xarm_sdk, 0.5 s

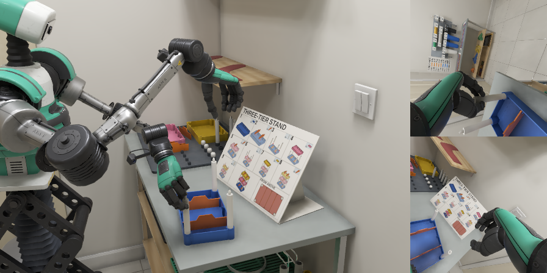R 551 -175 398, 12 10 -99, 75 64 16, 29, tips 15 25 124, 21 69 125, 4 69 125, -12 70 122, -28 72 109. L 435 -185 132, 51 -9 -85, 23 97 3, 9, tips 13 -32 124, 24 -53 125, 6 -58 125, -10 -43 56, -22 -41 51. Base. Camera 380 -1168 694, 12 93 -34, 99 -14 -4
right.set_servo_cartesian([551.3, -174.8, 398.4, 170.8, 0.0, 130.5])
right.set_gripper_position(260)
right.move_thumb(15.1, 24.8, 124.5)
right.move_index(20.9, 69.0, 125.1)
right.move_middle(4.1, 69.4, 124.9)
right.move_ring(-12.4, 70.1, 121.7)
right.move_little(-27.5, 72.1, 109.4)
left.set_servo_cartesian([435.4, -184.8, 132.3, 177.9, 31.2, 165.6])
left.set_gripper_position(75)
left.move_thumb(12.8, -31.6, 123.7)
left.move_index(23.8, -52.6, 124.8)
left.move_middle(5.9, -57.7, 125.1)
left.move_ring(-9.8, -43.4, 55.9)
left.move_little(-21.9, -41.4, 51.2)
base.move(0.0, 0.0, 0.0)

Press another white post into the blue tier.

right.set_servo_cartesian([552.8, -176.0, 397.7, 170.8, -0.1, 130.5])
right.set_gripper_position(264)
right.move_thumb(15.1, 24.9, 124.5)
right.move_index(20.9, 69.0, 125.5)
right.move_middle(4.1, 69.0, 125.4)
right.move_ring(-12.4, 70.0, 121.7)
right.move_little(-27.4, 72.0, 109.4)
left.set_servo_cartesian([435.7, -184.2, 139.2, 177.4, 30.2, 165.4])
left.set_gripper_position(0)
left.move_thumb(16.6, -50.8, 117.5)
left.move_index(21.8, -45.8, 121.8)
left.move_middle(5.9, -46.5, 121.0)
left.move_ring(-9.9, -43.1, 56.1)
left.move_little(-21.6, -41.4, 51.3)
base.move(0.2, 0.1, 0.0)
